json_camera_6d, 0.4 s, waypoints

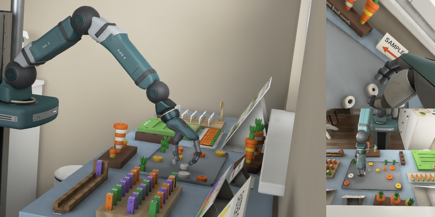R 71 166 1786, -10 98 18, 91 17 -38, 34, tips 15 22 124, 24 72 125, 7 71 125. Base. Camera 515, 10 -98 -18
{"arm": {"position": [0.071, 0.166, 1.786], "rotation": [0.404, -0.127, 0.906, 0.909, 0.166, -0.382], "gripper": 0.034, "thumb": [0.015, 0.022, 0.124], "index": [0.024, 0.072, 0.125], "middle": [0.007, 0.071, 0.125]}, "base": [0.000, 0.000, 0.000]}

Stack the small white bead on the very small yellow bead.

{"arm": {"position": [0.070, 0.182, 1.789], "rotation": [0.405, -0.124, 0.906, 0.909, 0.165, -0.383], "gripper": 0.035, "thumb": [0.015, 0.021, 0.124], "index": [0.024, 0.072, 0.125], "middle": [0.007, 0.072, 0.125]}, "base": [0.000, 0.000, 0.000]}
